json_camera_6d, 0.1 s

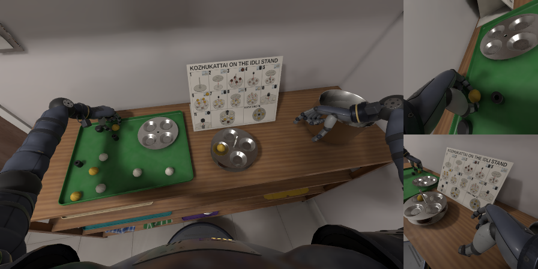R 393 -19 610, -45 67 59, -43 -74 51, 52, tips 15 1 125, 15 92 126, 6 44 74, -10 40 66, -21 39 60. L -422 -42 780, 0 57 82, -64 63 -44, 19, tips 15 -22 125, 15 -70 126, 6 -43 74, -10 -40 66, -21 -39 60. Base. Head -3 55. Camera 641, 0 -57 -82
{"right": {"position": [0.393, -0.019, 0.610], "rotation": [-0.780, 0.024, -0.625, -0.435, -0.740, 0.514], "gripper": 0.052, "thumb": [0.015, 0.001, 0.125], "index": [0.015, 0.092, 0.126], "middle": [0.006, 0.044, 0.074], "ring": [-0.010, 0.040, 0.066], "little": [-0.021, 0.039, 0.060]}, "left": {"position": [-0.422, -0.042, 0.780], "rotation": [0.767, 0.529, -0.363, -0.642, 0.628, -0.440], "gripper": 0.019, "thumb": [0.015, -0.022, 0.125], "index": [0.015, -0.070, 0.126], "middle": [0.006, -0.043, 0.074], "ring": [-0.010, -0.040, 0.066], "little": [-0.021, -0.039, 0.060]}, "base": [0.000, 0.000, 0.000], "head": [-0.060, 0.960]}

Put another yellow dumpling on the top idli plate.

{"right": {"position": [0.393, -0.019, 0.610], "rotation": [-0.780, 0.024, -0.625, -0.435, -0.740, 0.514], "gripper": 0.052, "thumb": [0.015, 0.001, 0.125], "index": [0.015, 0.092, 0.126], "middle": [0.006, 0.044, 0.075], "ring": [-0.010, 0.040, 0.066], "little": [-0.021, 0.039, 0.060]}, "left": {"position": [-0.422, -0.038, 0.785], "rotation": [0.767, 0.531, -0.362, -0.642, 0.628, -0.440], "gripper": 0.003, "thumb": [0.015, -0.026, 0.125], "index": [0.015, -0.064, 0.126], "middle": [0.006, -0.043, 0.074], "ring": [-0.010, -0.041, 0.066], "little": [-0.021, -0.039, 0.060]}, "base": [0.000, 0.000, 0.000], "head": [-0.061, 0.960]}
